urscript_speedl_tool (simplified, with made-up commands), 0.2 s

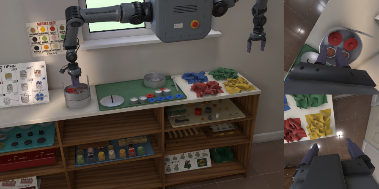R 776 697 2006, 0 100 0, 98 0 22, 94. L -478 820 1789, 0 100 1, -62 -1 78, 30. Base. Camera 1822, -2 45 89, 100 4 0

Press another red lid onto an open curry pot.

right: speedl(in_tool([0.000, 0.000, 0.000, 0.00, 0.00, 0.00]), a=5)
right: rq_move(0)
left: speedl(in_tool([-0.187, -0.098, 0.029, 0.03, 0.00, -0.16]), a=5)
left: rq_move(169)
set_base([0.000, 0.000, 0.00])
